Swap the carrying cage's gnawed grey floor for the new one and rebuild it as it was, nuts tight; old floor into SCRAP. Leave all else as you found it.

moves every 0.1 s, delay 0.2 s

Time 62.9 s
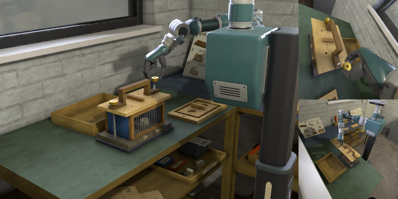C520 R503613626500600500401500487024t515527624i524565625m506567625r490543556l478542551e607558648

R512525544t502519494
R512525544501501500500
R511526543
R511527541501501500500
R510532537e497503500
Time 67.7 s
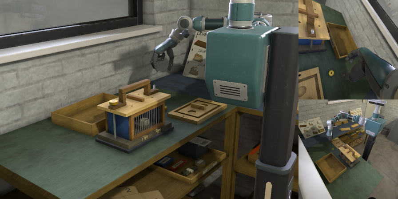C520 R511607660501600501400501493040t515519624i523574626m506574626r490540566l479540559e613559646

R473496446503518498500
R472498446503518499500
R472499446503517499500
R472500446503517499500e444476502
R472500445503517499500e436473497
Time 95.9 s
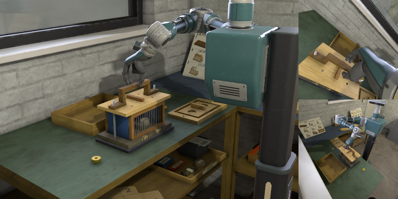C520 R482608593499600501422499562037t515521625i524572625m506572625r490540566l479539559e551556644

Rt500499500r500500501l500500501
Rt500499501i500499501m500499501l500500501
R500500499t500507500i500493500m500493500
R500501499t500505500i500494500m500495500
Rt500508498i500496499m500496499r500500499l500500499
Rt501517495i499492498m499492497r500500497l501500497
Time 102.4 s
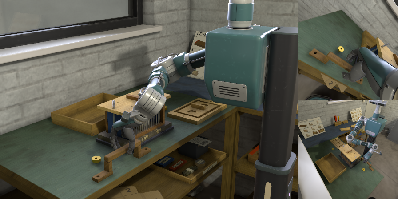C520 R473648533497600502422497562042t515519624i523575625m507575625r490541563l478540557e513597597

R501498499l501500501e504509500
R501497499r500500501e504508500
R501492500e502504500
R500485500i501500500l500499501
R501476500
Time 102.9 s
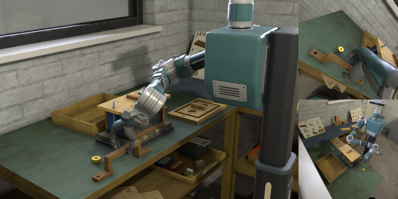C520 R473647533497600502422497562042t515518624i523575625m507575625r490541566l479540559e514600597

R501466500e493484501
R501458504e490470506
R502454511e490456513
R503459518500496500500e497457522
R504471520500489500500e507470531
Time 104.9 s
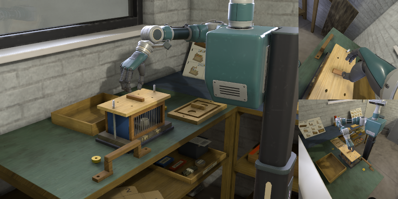C520 R481611589496600497431495428042t515518624i524575625m507576625r490540566l478539560e569570649

R502507502
hold
hold
R501507498t500504500i500496500m500496500
R503514499501500499500t500505500i500495500m500495500
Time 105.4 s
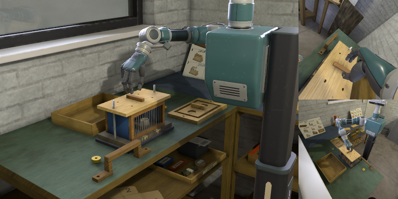C520 R482613593496600496438494422042t515518624i524575625m507576625r490540566l478539560e570572649

R503518499i500495500m500495500e502503500
R502515499t500504500i500497500m500496500
R500509498t500506499i499497499m500497499r500500499l500501499
Rt500501500i500499500m500499500r500499500l501500500
Rt500505499i499497499m500497499r500500499
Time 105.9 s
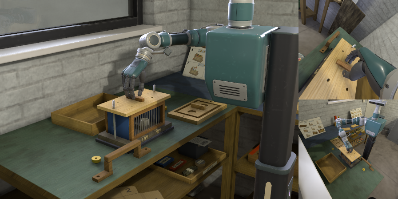C520 R483620593497600496438496422029t515525624i524569625m507569625r490540566l478539559e571574649

R501499499t501514497i499492499m499493498r500500498l500500498
Rt500501500i500500501m499500500r500500501l500501500
Ri501502501m500501501r500500501l500500501
R500500498t499493502m500498502
R500501498m500497501
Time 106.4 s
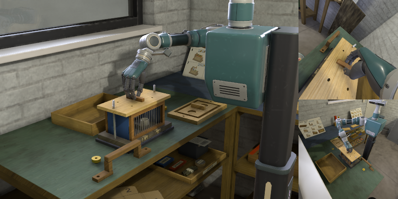C520 R483620593497600496438495422021t515530623i524566625m506566624r490540566l479539559e571574649

Rm500495500
Rm500495500
Rm500495500
R501500499m500497500
Rt501509498i499496499m500497498r500500499l500500499
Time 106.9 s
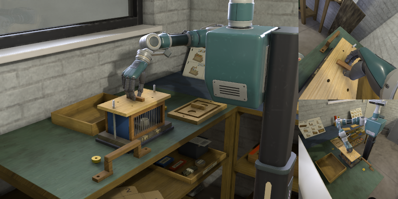C520 R483621593497600496438495422023t515526625i524567625m506561626r490540566l479539560e571574649

Rt501516496i499492498m500494496r500500497l501500497
Rt502520493i499490497m500491495
Rt501515495r500500497l501501497
Rt501515495m499489495r500500497l501500497
Ri499495499r500500497l500500498
Rr500500497l500500498
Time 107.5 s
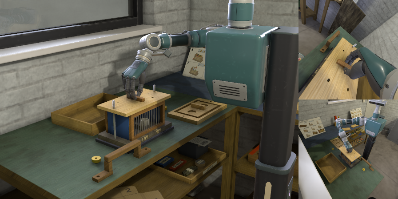C520 R483621593497600496438495422012t516534623i524561624m507560625r490540562l479539556e571574649

Rr500500497l500500498
hold
Rr500501498l500501498
hold
R500497498
R500495498r499501499l500501499
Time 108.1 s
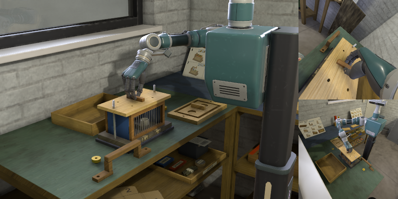C520 R483621593497600496438495422012t515534623i523561624m506560625r491541558l479540552e571574649

R500493498i499494498m500488495
R501492498
R501492498t501516495r500502499l500501500
R500492499
R500492499
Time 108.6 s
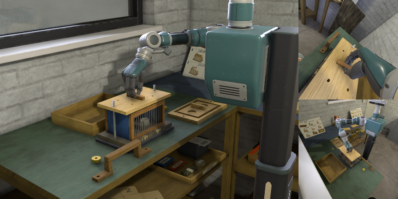C520 R483618593497600496438496422012t515534623i523561624m507560625r490542556l478541551e571573649

R500492498
R501493498
R501493498
R500493499
R500493498
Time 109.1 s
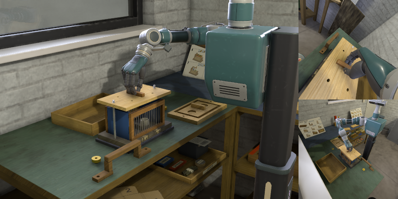C520 R483615593497600497438496422012t515534624i523561624m507560625r490543556l478542551e571572649

R500493498
R501493498
R500493498
R500493499
R500493499
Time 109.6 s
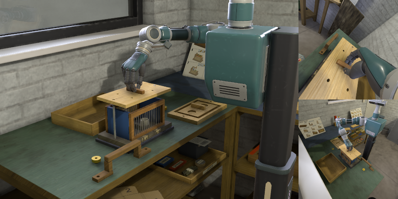C520 R483612593497600496438495422012t515534624i523561624m507560625r490543556l478542551e570571649

R501493498
R501493498
R500493498
R500493499
R500493498
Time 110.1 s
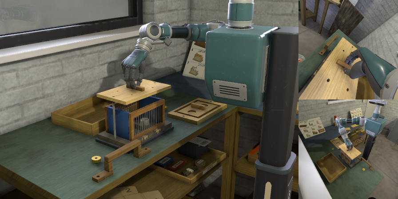C520 R483609593497600497438496422012t516534624i523561624m507560625r490543556l478542551e570570649

R501493498
R501493498
hold
hold
hold
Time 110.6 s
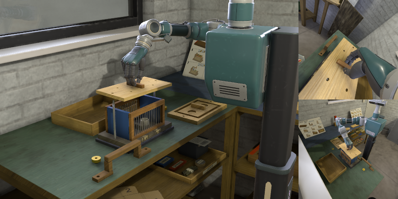C520 R483606593497600497438496422012t516533624i523561624m507559625r490543556l478542551e570569650

R502496504
R504492511500502500500
R505493517500506501500
R507496521500510500500
R510498530500513500500e528496503
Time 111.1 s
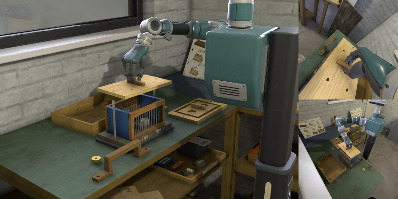C520 R484605597497600497435495424012t516533624i523561624m507559625r490543556l478542551e573568650

R512498541500516500500e533496502
R514499549501518500500e536495501
R516499552501519499500
R516498553501520499500
R515498553500520500500
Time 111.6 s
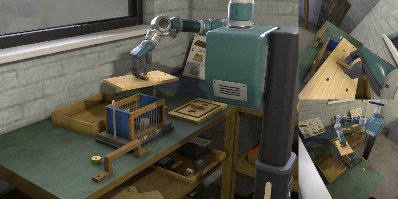C520 R490605619497600498416496445012t516533624i523561624m507559625r490543556l478542551e590566651

R515499553500519500500
R516498553501519499500
R516498553501520499500
R516498553501520500500
R516498553501520500500
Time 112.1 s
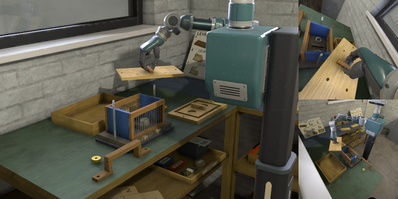C520 R498605647497600499403497477012t516533624i523561624m507559625r490543556l478542551e603566649

R515498553501519499500e511496498
R515498553501519499500
R515498553501520500500
R516498553501520500500
R516498553501520499500
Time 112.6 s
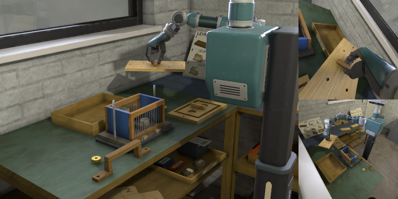C520 R506604675497600500401497512012t516533624i523561624m507559625r490543556l478542551e608565648

R516498552501519499500
R515498552501520499500
R515501550501521500500
R513504546501522500500
R512512538501518500500
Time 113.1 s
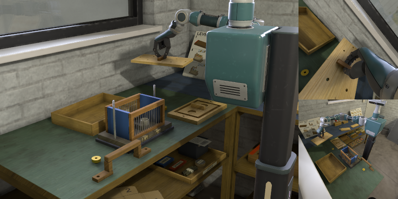C520 R513604701499600501410499543012t516533624i523561624m507559625r490543556l478542551e606565648

R509519529501511499500e488501503
R506534520501505499500i500495499m499490496e489505502
R504544514501502500500e489511502
R502553506e491515501
R501555501
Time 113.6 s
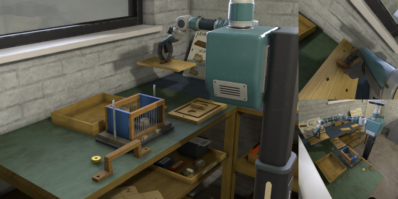C520 R518619718500600501421499562012t516534624i524561625m507560626r490543556l478542551e600568649

R501555498
R501553497
R501546498
R500538498
R500527498
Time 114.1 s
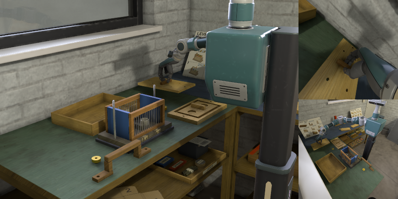C520 R518647719500600501421499562012t516534624i524561625m507560626r490543556l478542551e596577649

R500518497
R501508498
hold
hold
hold
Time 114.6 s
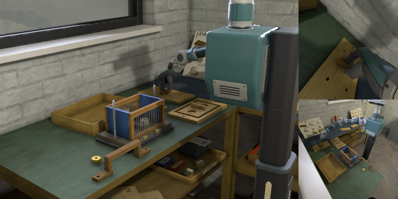C520 R518656719499600502422498562012t516534624i524561625m507560626r490543556l478542551e593581649

hold
hold
R500497497
R500496497t499516494
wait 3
R500499498
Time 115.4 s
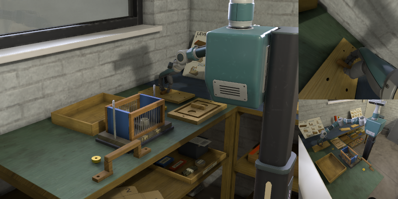C520 R518656719499600502422498562012t516534624i524561625m507560626r490543556l478542551e594581649

R500500498
R500501497
R500501497
R500501498
R501502498
R500498498
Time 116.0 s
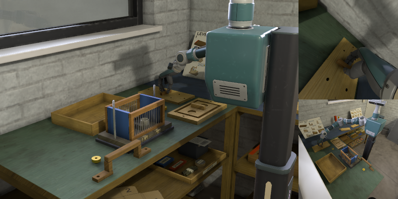C520 R518657719499600502422498562012t516534624i524561625m507560626r490543556l478542551e593581649

hold
hold
R501498497
hold
hold
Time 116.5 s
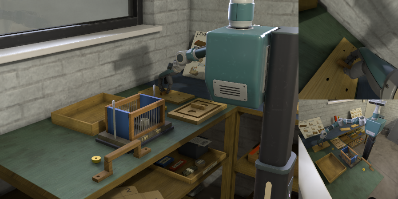C520 R518657719499600502422498562012t516534624i524561625m507560626r490543556l478542551e593581649

R501497498t499513496i500496498m499491496
Rt500505499i500498500m499497499
R500495498t500499500i500501500m500501500
R500494498
R500493498t500499500i500502500m501502500
R500492498t500498500i500503500m500502500
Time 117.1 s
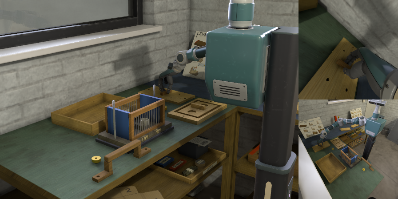C520 R518656719499600502422498562015t516532624i524562625m507561626r490543556l478542551e594581649

R500486498t500495500i500506500m500506500r500500501l500500501
R500479498t500489500i500511500m500512499r500497503l501498503
R501468497i500508500r500498506l501497504
R501460497m499506500r500500504l500499504
R500450498t499498500r500500503l500500503
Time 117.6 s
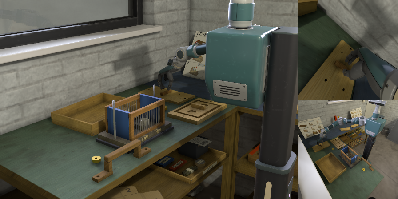C520 R518649719499600502422498562031t516524624i524571625m507570625r490541558l478541553e596577649

R500445497t499499500r500500502l500500503
R499442494i500501501r500500502
R498445488r500500502e507484500
R496453474r500500502l501500501e512485499
R494463461l501500501e517488497
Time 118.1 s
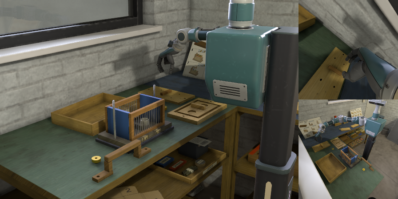C520 R518623718499600502422498562039t515520624i524574625m506574626r490541563l478540558e601569649

R492478450r500500502
R491490445r500499501
R490498442r500499501
R490499442
R490500442499500501500
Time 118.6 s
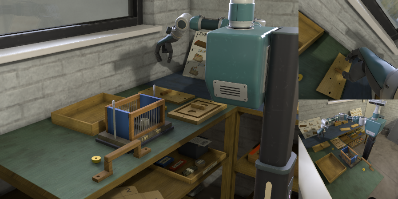C520 R514610696500600502422498562039t515520624i524574626m506574626r490540566l479539559e610566647

R491500442
R491500442
R490499442
R490499442
R490500442e487497505
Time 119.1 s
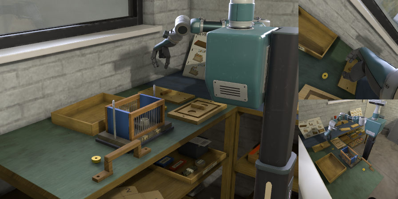C520 R509610667499600502422498562039t515520624i524574626m506574626r490540566l479539559e612566646

R490500442e484497505
R490499442
R490500442
R490500442
R490500442
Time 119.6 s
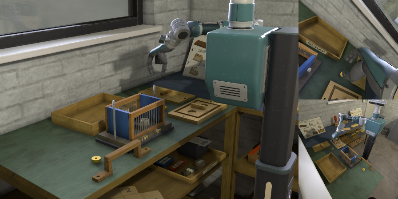C520 R504610638499600502422498562039t515520624i524574626m506574626r490540566l479539559e601566649

R491500441
R491500441
R490500442500500500500e443501497
R490500442e439501492
R491500443e438501488
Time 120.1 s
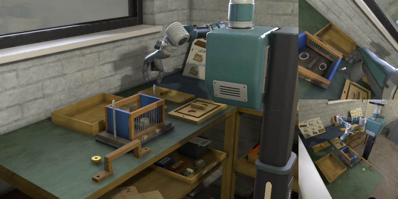C520 R499611609499600502422498562039t515520624i524574626m506574626r490540566l479539559e576568650

R492505448e443505484
R494512456500500500500e453503484
R496518472e471499488
R499520487e488501494
R501514496e499502500
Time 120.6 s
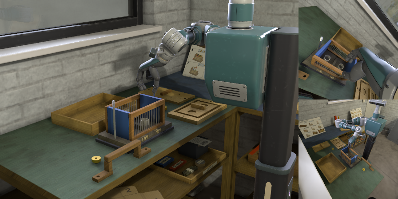C520 R495614584499600502422498562039t515520624i524574626m506574626r490540566l479539559e549569643

Re502504501
hold
hold
hold
R500500499
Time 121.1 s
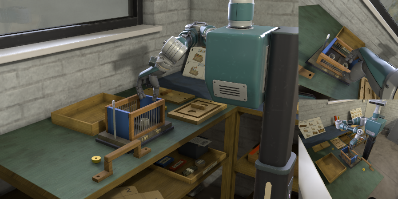C520 R495619583499600502422498562039t515520624i524574626m506574626r490540566l479539559e548570642

R500501500
hold
R500501499
hold
hold
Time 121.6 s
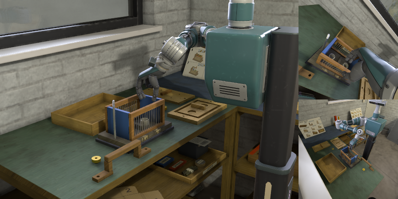C520 R495619583499600502422498562039t515520624i524574626m506574626r490540566l479539559e548570642

hold
R500509499t500504501i500494500m500494500
R500517499
R500522499t500504500i500494499
R500519499t500503499m500498499
R500513498t501509498i499495499m500495498r500500499l500500499
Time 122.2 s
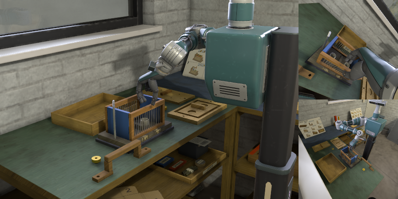C520 R494625583499600502422498562029t515524625i524568626m506568626r490540566l479539559e549574642

Rt500501500i499500500m500499500r499500500l500500501
Rt500507498i499497499m500497499r500500499l500500499
Rt499498501i500502501m500502501r500500501l500500501
Ri501502501
Rt500496501
R501499499
hold
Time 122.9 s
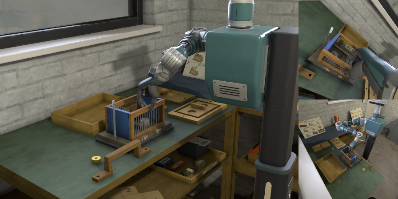C520 R494628583499600502422498562025t515527624i524567626m506567625r490540566l478539560e549576642

hold
R500499498
Re500496501
hold
Rt500505500i500494500m500495500
R500500499499500500500
R500501499t500505500i500494500m500495500
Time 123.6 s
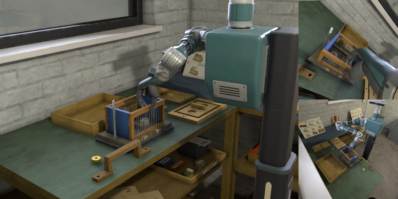C520 R494628583499600502422498562025t515527624i524567626m506567625r490540567l478539560e549575642

Rt500504500i500494500m500495500
Rt500503500i500494500m500495500
R500500498t500503501m500495500
Rt500503499i499497499m500498499r500500499
Rt501514495i498493497m500495497r500500497l501500498
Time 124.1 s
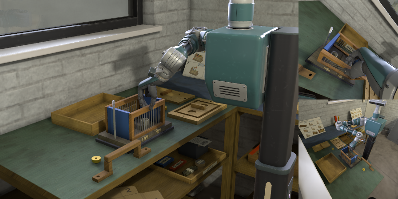C520 R494628583499600501422499562011t515532624i524558626m506558626r490540567l478539560e549575642

Rt503523490i498489495m500492495
Rt503525490i498488495m499490495r500500497l501500497
Ri497487495m499489495r500500497
R501496498r500500497l500500498
R501490498r500500497l500500498
